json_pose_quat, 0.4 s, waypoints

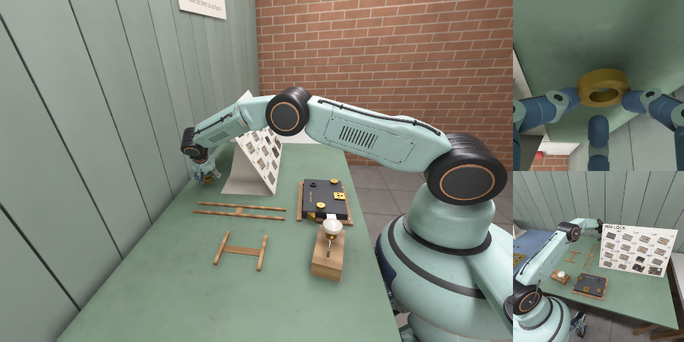R 684 -284 43, 15 -55 -82, 94 -18 29, 27, tips 0 -26 146, 21 19 146, -9 5 140. Base. Camera 290 495 524, 20 -85 -49, -98 -20 -6
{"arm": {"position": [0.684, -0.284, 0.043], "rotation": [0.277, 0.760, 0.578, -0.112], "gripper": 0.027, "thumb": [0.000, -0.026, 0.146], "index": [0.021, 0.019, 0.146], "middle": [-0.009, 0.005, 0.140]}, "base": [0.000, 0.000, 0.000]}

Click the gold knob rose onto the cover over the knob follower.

{"arm": {"position": [0.684, -0.280, 0.059], "rotation": [0.273, 0.760, 0.579, -0.112], "gripper": 0.018, "thumb": [0.000, -0.023, 0.145], "index": [0.017, 0.008, 0.144], "middle": [-0.017, 0.010, 0.144]}, "base": [0.000, 0.001, 0.000]}
